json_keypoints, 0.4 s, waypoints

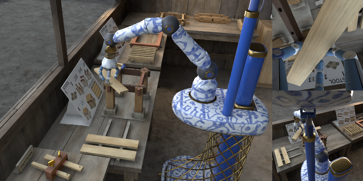R 618 26 1032, 9 0 -100, 70 71 6, 53, tips 0 -49 147, 19 19 144, -20 19 144. Base. Camera 253 1371 1816, 12 -84 -53, -99 -16 3
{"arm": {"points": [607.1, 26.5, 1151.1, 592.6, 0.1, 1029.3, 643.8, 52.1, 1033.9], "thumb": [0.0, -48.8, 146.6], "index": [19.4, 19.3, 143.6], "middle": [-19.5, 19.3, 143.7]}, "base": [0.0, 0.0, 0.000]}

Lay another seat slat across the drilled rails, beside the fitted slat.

{"arm": {"points": [587.4, -69.5, 1174.4, 576.9, -80.2, 1051.8, 631.5, -60.0, 1059.4], "thumb": [0.0, -25.6, 142.5], "index": [11.6, 6.3, 138.7], "middle": [-11.7, 6.3, 138.8]}, "base": [0.0, 0.1, 0.000]}
